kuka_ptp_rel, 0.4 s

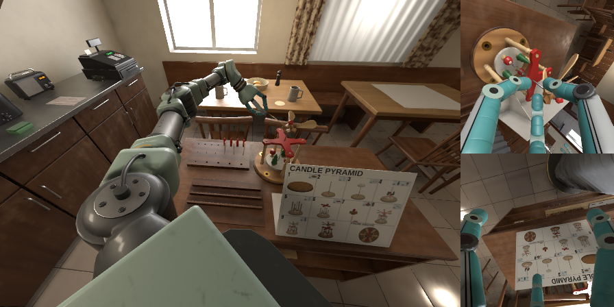R joints 105 45 -75 116 -120 137 114, 402 -204 391, 0 0 -100, 0 100 0, 142, tips 0 -82 147, 71 41 147, -71 41 147. L joints 84 57 -73 48 -86 88 -45, 644 449 296, 45 -56 -70, 86 5 51, 20, tips 0 18 147, 16 -9 147, -15 -9 147. Torso joints 449. Base. Head 48 44. Camera 82 62 667, 48 53 -70, 74 -67 0

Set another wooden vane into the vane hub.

L: PTP_REL {A1 2.10, A2 0.37, A3 -3.30, A4 0.20, A5 -3.98, A6 2.84, A7 15.28}
L: GRIP(19.9)
